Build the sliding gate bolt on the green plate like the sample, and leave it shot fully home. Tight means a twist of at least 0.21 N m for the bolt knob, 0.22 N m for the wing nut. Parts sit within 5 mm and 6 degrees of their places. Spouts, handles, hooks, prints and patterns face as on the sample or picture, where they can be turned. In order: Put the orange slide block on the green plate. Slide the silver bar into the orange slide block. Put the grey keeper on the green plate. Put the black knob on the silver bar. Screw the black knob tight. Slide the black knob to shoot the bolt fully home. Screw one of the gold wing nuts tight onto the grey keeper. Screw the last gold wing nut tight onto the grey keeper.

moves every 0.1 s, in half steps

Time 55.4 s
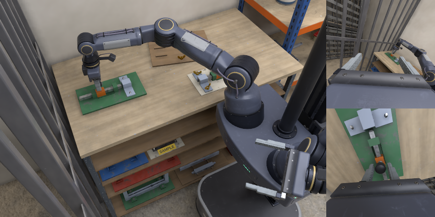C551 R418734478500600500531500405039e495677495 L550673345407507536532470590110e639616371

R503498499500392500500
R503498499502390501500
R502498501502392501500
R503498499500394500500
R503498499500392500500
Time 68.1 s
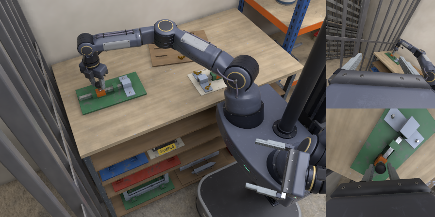C551 R418734478500600500595500468039e494679495 L550673345407507536532470590110e639616371

R503498499500392500500
R503498499500392500500
R503496499501390503500
R503496499501390503500
R503498499500400500461
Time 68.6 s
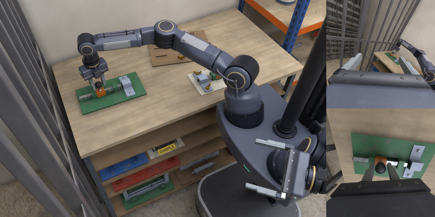C551 R418734478500600500576500565039e494680496 L550673345407507536532470590110e639616371

R501498498500440500500
R501498498500490500500
R503496499500546500500
R503498499500588500500
R503498499500606500500
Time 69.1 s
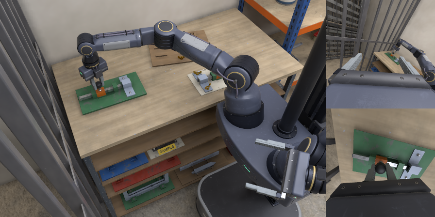C551 R418734478500600500581500558028e494680495 L550673345407507536532470590110e639616371

R503498499500608500500
R503498499500610500500
R503498499500610500500
R503498499500608500500
R503498499498610499500
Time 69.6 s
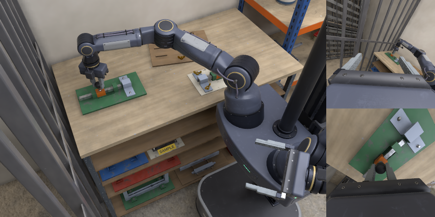C551 R418734478499600500592501461028e494679495 L550673345407507536532470590110e639616371

R503498499498612499500
R503498499500610500500
R504498498500610500500
R503498499498610499500
R503498499498610499500
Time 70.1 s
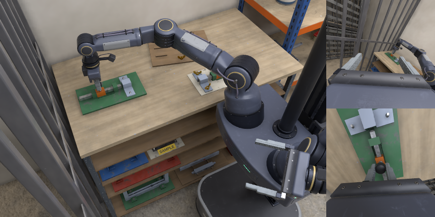C551 R418735478500600500513500401028e494678495 L550673345407507536532470590110e639616371

R503498499500610500500
R503498499500610500500
R503498499499606502500
R503498499499608502500
R503498499499610502500
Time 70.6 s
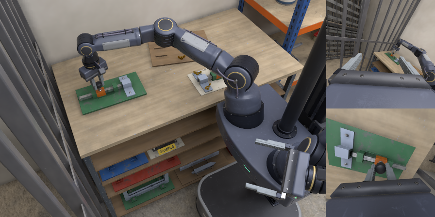C551 R418735478500600500422501438028e494676494 L550673345407507536532470590110e639616371

R503498499499610502500
R503498499499610502500
R501498498499608502500
R501498498499610502500
R501498498499610502500
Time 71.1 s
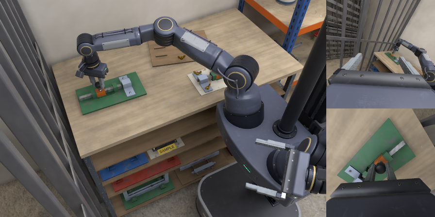C551 R418735478501600500407501536028e494675494 L550673345407507536532470590110e639616371

R503498499499604502500
R503498499499594502500
R503498499500582500500
R502498501500568500500e501480491
R502498501500542500500
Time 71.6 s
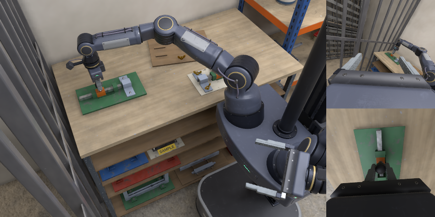C551 R418735478500600500464500593028e495672493 L550673345407507536532470590110e639616371

hold
R502498501
hold
R502498501500500500511
R503498499502498501500
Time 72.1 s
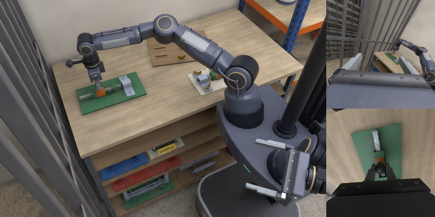C551 R418735478500600499469501595028e495671492 L550673345407507536532470590110e639616371

R502498497502488501500
R502498497502452501500
R502498497500412500500
R503496499500394500500
R502498501500390500500
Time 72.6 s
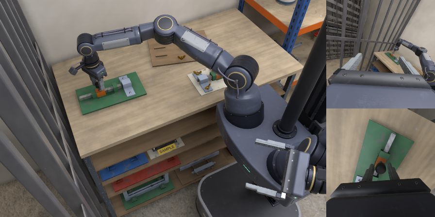C551 R418735478500600500417500556039e495672493 L550673345407507536532470590110e639616371

R503498499500392500500
R504498501500390500500
R504498501500394500500
R503498499499392502500
R501496498499392502500
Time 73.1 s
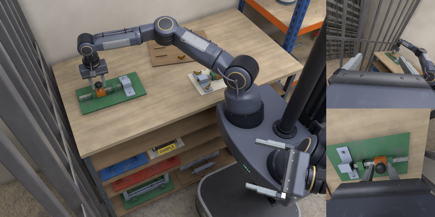C551 R418735478500600499410500457039e495675494 L550673345407507536532470590110e639616371

R503496499502392501500
R503498499502392501500
R504498498500392500500
R503498499500390500500
R503498499502390501500
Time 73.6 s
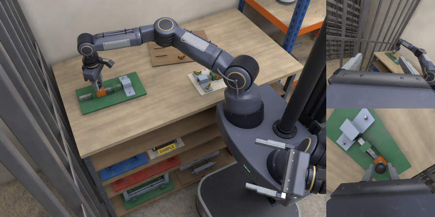C551 R418735478500600500490500401039e494677495 L550673345407507536532470590110e639616371

R503498499502390501500
R503498499500392500500
R503498499500390500500
R501496498500390500500
R503496499502392501500
